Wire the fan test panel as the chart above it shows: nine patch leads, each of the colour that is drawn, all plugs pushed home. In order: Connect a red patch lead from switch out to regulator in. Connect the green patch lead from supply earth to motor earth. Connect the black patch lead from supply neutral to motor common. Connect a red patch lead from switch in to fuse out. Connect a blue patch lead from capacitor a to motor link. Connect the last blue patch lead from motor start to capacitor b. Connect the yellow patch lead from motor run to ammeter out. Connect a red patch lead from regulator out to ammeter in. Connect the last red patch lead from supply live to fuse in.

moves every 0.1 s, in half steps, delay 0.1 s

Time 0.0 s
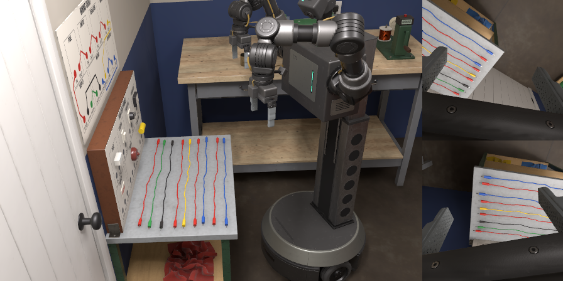C533 R520683679500600500537500407110e540601745 L531683563500600500537500407110e595616568

hold
R500496500 L500496500
R500488500e500488500 L500488500e500488500
R500476500e498476500 L500476500e500476500
R500466502e498464500 L500464502e500464498
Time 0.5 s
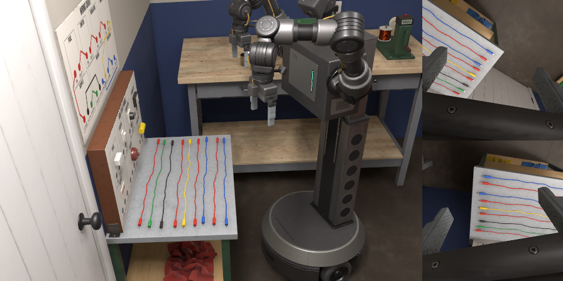C533 R520681679500600500537500407110e540601745 L531682563500600500537500407110e595615569

R502456502e502458500 L500456502e500458500
R502448500e506454500 L500448500e500452506
R500448500e504454500 L500448500e500452506
R500452500e502456500 L502450500e500454504
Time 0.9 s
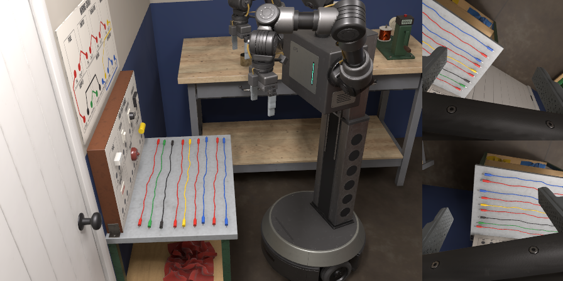C533 R520671679500600500537500407110e541592745 L531672563500600500537500407110e595607569

R500458500e500458500 L500458500e500458498
R500458500e500458500 L500460500e500460498
R500456500e500458500 L500458500e500458500
R500458500e498458500 L500458500e500458500
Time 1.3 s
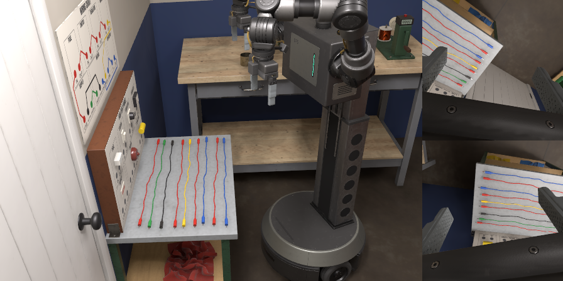C533 R520662679500600500537500407110e541583745 L531662563500600500537500407110e595597569

R500460500e498458500 L500460500e500458498
R500458500e500456500 L500458500e500458498
R500456500e500456500 L500456500e500456500
R500456500e500458500 L502456500e500456500
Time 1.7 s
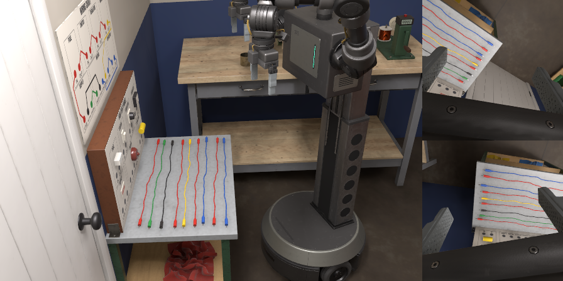C533 R520653679500600500537500407110e541574745 L531653563500600500537500407110e594588569

R500458500e500458500 L502458500e500458500
R500458500e500458500 L500458502e500458500
R500458500e500458500 L500458502e500458500
R500458500e500458500 L500458500e500458500
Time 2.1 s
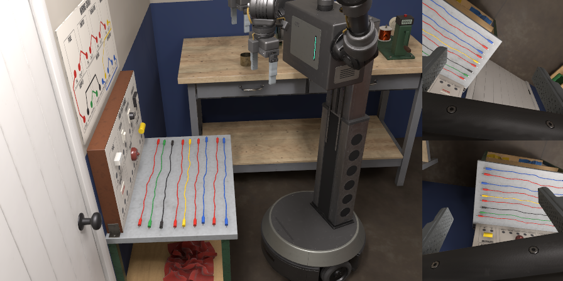C533 R520644679500600500537500407110e541565745 L531644563500600500537500407110e595579569

R500462502e498458500 L500460500e500460498
R500468500e494460500 L500468500e500462492
R500478500e494470500 L500480500e500472492
hold
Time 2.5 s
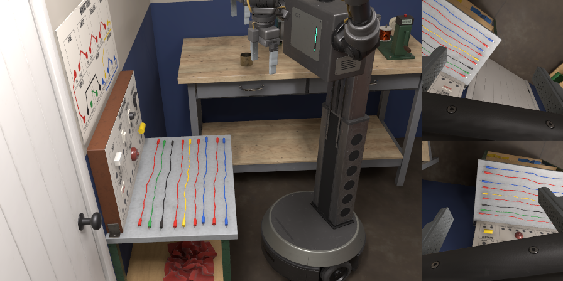C533 R520636679500600500537500407110e540556745 L531637563500600500537500407110e595571569

hold
L500498500
hold
hold
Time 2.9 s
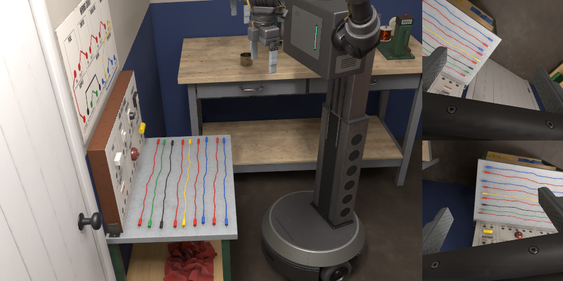C533 R520636679500600500537500407110e540554745 L531637563500600500537500407110e595569568

R495510484494504496500e466514500 L498506504498508502500
R488522463486508489460e432532501 L492518506494518502460
R475536439477514483460e408548502 L484536509490532504460
R464546422469522479460 L475548511488544505460
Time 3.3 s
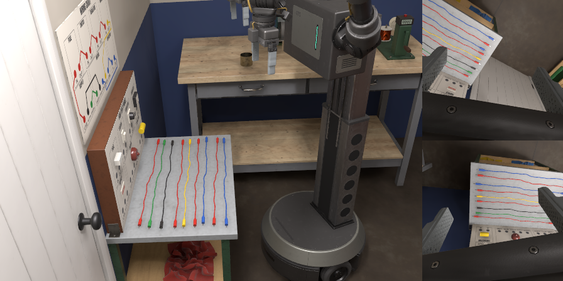C533 R519639674505600494533492406103e533557745 L531639564499600497529498404110e595570568

R460554408461528474460 L473558515486554507460
R465558400457534472460 L473564519483560511460
R468556402457540472460 L471566521483564513460e491532468
R472550411457544474500 L471564521485566513464e486540463
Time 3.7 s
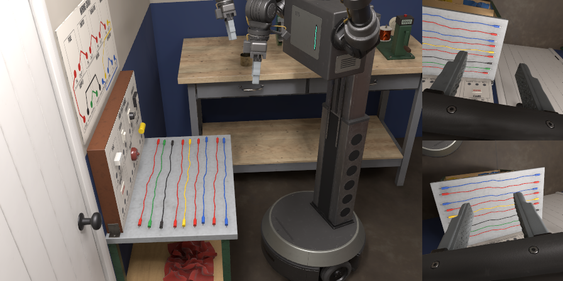C533 R511651655518592465508463407045e511573744 L525652567489599488489487401055e594573564

R478544421457548474500 L469566521485566513500e482550459
R481540433461552474500 L465564520485566513500e480552459
R480538447463554476500 L463564522487564513500e478560459
R476536457465554478500 L461562524487564513500e478556465
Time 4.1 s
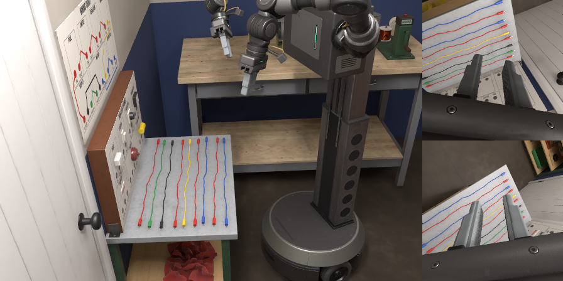C533 R506660639516574435469441425027e496591746 L518666572474596486446474420027e590583556

R471538469469556481500 L459562526487564513500e477550475
R465538480473558481500 L455560528485564513500e477544481
R460542492473558479500 L453560530483564515500e473546485
R454542500473558479500 L448560534481564517500e468546489
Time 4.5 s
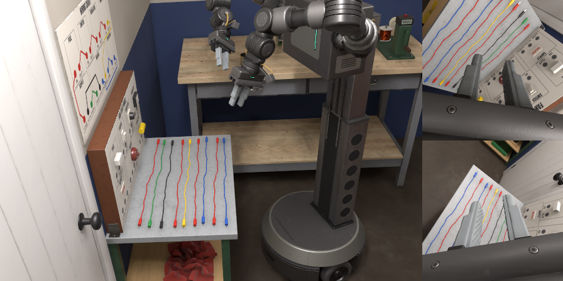C533 R499668633495558419435436459027e489605747 L508679577460591492419461456027e584594550

R450542510473556479500 L440558537479562517500e460546496
R449542516473556481500 L436558539477560519500e456550500
R449544526473558481500 L436558543475560523500e456564496
R448546534473558483500 L440556543473558525500e460578492
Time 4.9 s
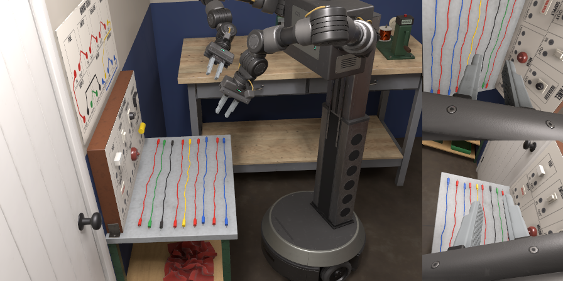C533 R489677635468544416417444502027e484619748 L496692585447584499416447502027e576604549

R448552544475558483500 L446554544469554527500
R449560554479560483500e494574500 L454552544465550526500
R449566568479560481500e498570506 L468548541459544528500
R448570578479560479500e499578516 L485542531453538528500e474562505
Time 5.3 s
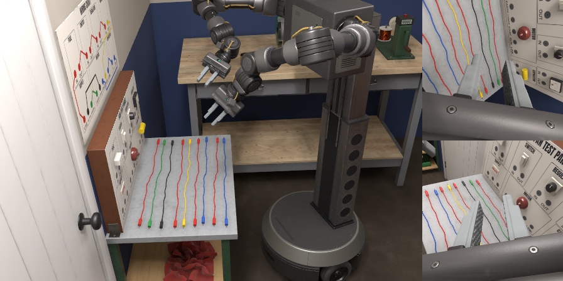C533 R478689645440537429421459546027e482635748 L485703595433574504435439546027e567618550

R450576586481558475500e508612538 L507542512445530523500e480562505
R454572588481554475500e521632563 L522538491439522517500e482554503
R456574592483548475500e532622578 L537538474438516509500e484548507
R460576592483544473500e540606580 L544538464436512505500e484548509
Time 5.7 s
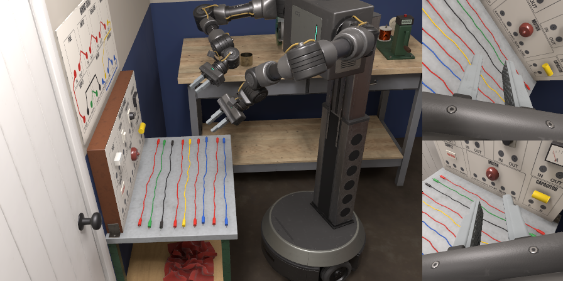C533 R468705663422541452442481579027e483657756 L487712595422562490456457579027e562629551

R466560579485534477500e539576566 L542530462440508501500e483544511
R475550565489526481500e537560556 L540528460448506500500e477538517
R482530541493518488500e528544539 L528518467462504500500
R491520526494510492500e523530525 L519514477474504499500
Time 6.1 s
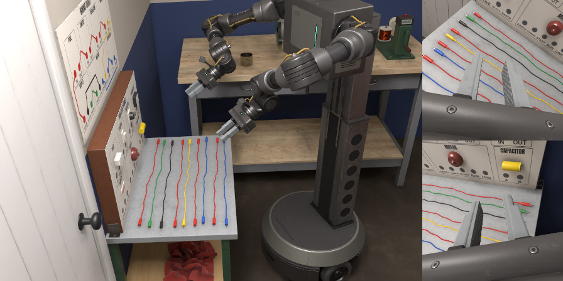C533 R461718679420550467460497592027e492675771 L496718588420554472462492592027e559638553

R495508514e511510513 L509508486486500499500
R498502504500502500500
hold
R500500498500500500500
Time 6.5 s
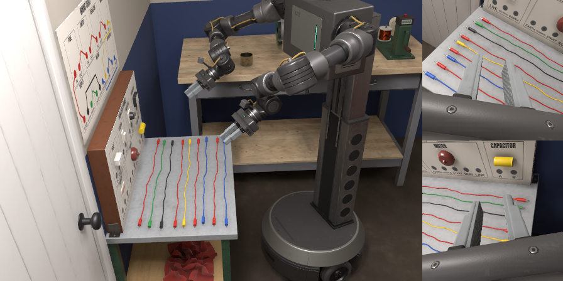C533 R460720681420552468463500593027e495680775 L497719586420551468463500593027e556643555

R502498500
hold
Le523528477
R500500500 Le546560458
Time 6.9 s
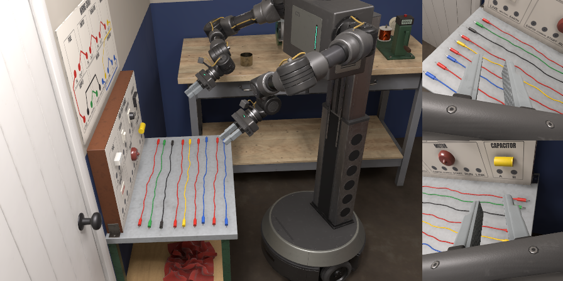C533 R460719681420552468463500593027e495680775 L497719586420551468463500593027e556643555

L502500498e558574455
Re500502500 Le558570463
Re504508502 Le557568473
Le563580469
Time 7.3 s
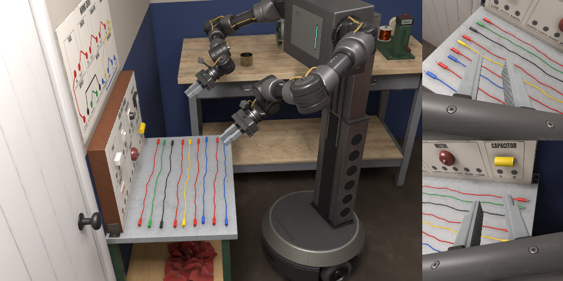C533 R460719681420552468463500593027e495678774 L497719585420551468463500593027e565655548

L502500500500500500500e561568477
Le547546484
Le545542488
Le538536492
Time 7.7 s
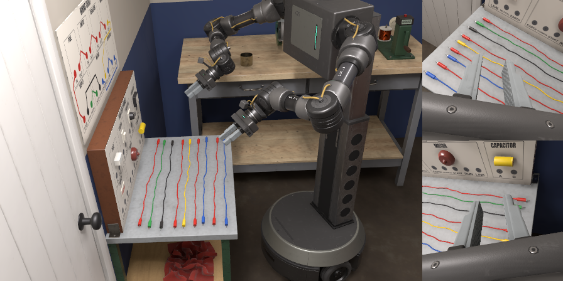C533 R460719681420552468463500593027e495679775 L497720585421552468462501593027e578670544

Le534530494
Le530528495
Le524522497
hold
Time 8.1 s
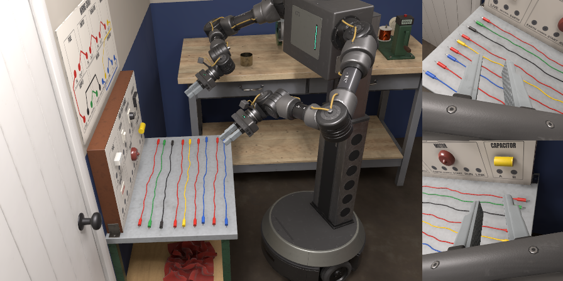C533 R460719681420552468463500593027e495680775 L497720586421552468463500593027e586678543

hold
hold
hold
L500498500 B500500502
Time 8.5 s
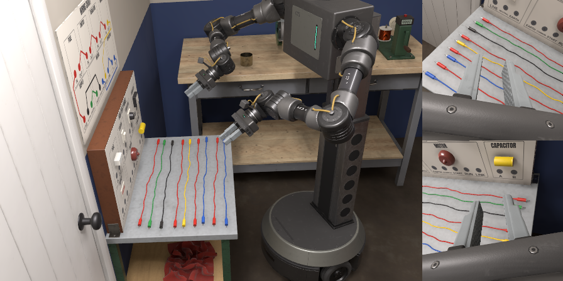C533 R460719681420552468463500593027e495680775 L497719586421552468463500593027e587679543

B501500508
B502500518
B503500528
R500500496 L502500496 B503500538
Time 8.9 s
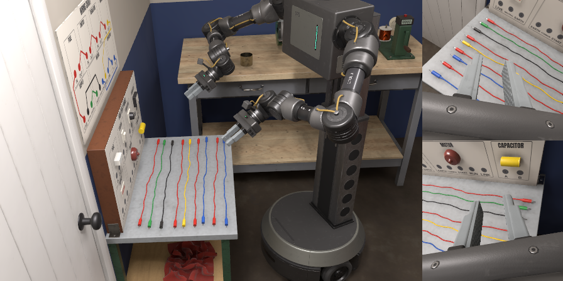C533 R460719676422552465460500592027e493680772 L501719582422551465460500591027e590680542

R500500496 L502500496 B504500547
B505500555
R502498498 L502500498 B506500562
R500500498 B506500567
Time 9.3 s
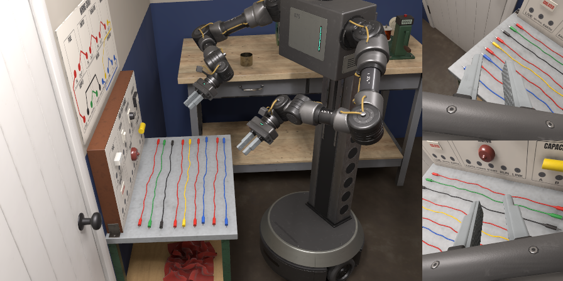C533 R462719652427552454447500585027e481680753 L516719565428552454447500585027e609679539

B507500573
R502500498 B507501577
B507501579
B507501581
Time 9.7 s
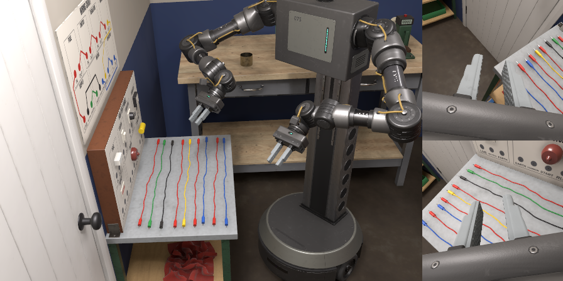C533 R471720617439552439429500571027e468680722 L543719544440552439429500571027e638679539

B508501581
B508501581
L502500500 B507501578
L502500500 B507501574
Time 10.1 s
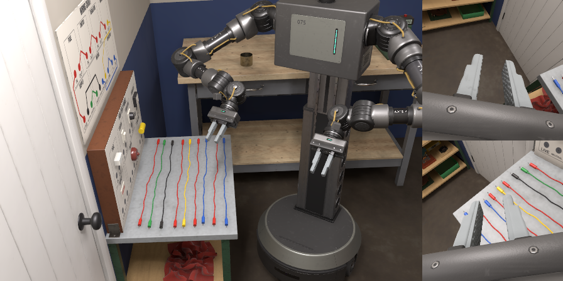C533 R490720582456552427414500552027e462680683 L577719529456552427414500552027e671679547

B507501569
B506500564
B505500556
L498498502 B504500549
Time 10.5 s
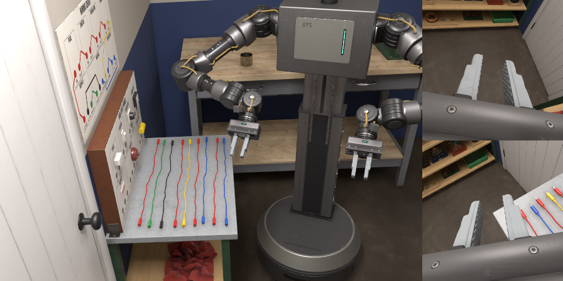C533 R512720558471552419406500534027e464680649 L608719523472552419406500533027e697679561

R498498502 B504500541
L498500502 B503500531
R498500502 B502500521
L496498500 B501500511
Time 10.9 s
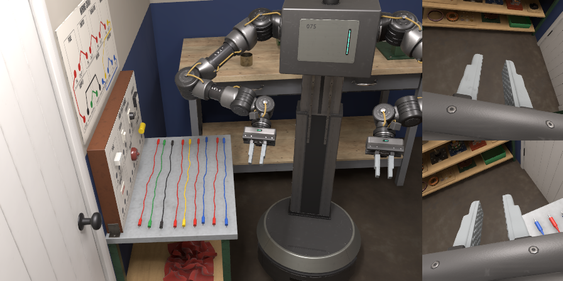C533 R526719546480552417403500523027e468681630 L625719523481552417403500522027e711679571

R496498502 L496498500 B503500503
B512500500
B526500499
B539500499
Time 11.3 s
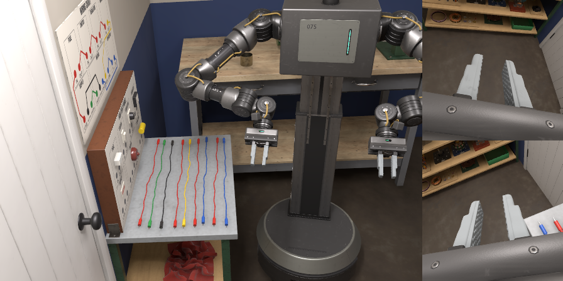C533 R526719543482551416402500521027e469680625 L626718521482551416402500521027e712680571

B549500499
R498508490 B557500499
L498502498 B562500499
B563500499
